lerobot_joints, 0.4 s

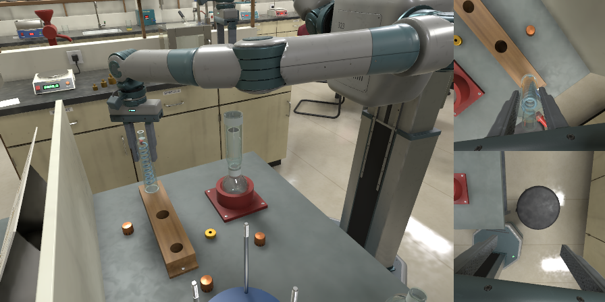R joints -19 134 26 132 123 -63 52, 419 -312 1136, 0 0 -100, 0 -100 0, 128. L joints 89 0 -95 47 -88 85 -65, 758 -13 951, 0 0 -100, 93 -36 0, 39. Torso joints 734. Base. Camera 727 760 1381, -23 -84 -50, -96 28 -3
{"right_j1.pos": -19.5, "right_j2.pos": 134.3, "right_j3.pos": 25.6, "right_j4.pos": 131.9, "right_j5.pos": 122.7, "right_j6.pos": -63.4, "right_j7.pos": 51.7, "right_grip.pos": 100, "left_j1.pos": 88.8, "left_j2.pos": 0.3, "left_j3.pos": -94.9, "left_j4.pos": 46.8, "left_j5.pos": -87.5, "left_j6.pos": 85.5, "left_j7.pos": -64.7, "left_grip.pos": 31, "t1.pos": 734.4, "forward.pos": 0.0, "left.pos": 0.0, "turn_left.pos": 0.0}

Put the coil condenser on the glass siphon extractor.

{"right_j1.pos": -19.4, "right_j2.pos": 134.3, "right_j3.pos": 25.6, "right_j4.pos": 131.9, "right_j5.pos": 122.7, "right_j6.pos": -63.4, "right_j7.pos": 51.8, "right_grip.pos": 100, "left_j1.pos": 90.3, "left_j2.pos": 0.6, "left_j3.pos": -94.3, "left_j4.pos": 47.4, "left_j5.pos": -86.8, "left_j6.pos": 86.9, "left_j7.pos": -64.4, "left_grip.pos": 20, "t1.pos": 734.5, "forward.pos": 0.0, "left.pos": 0.0, "turn_left.pos": 0.0}
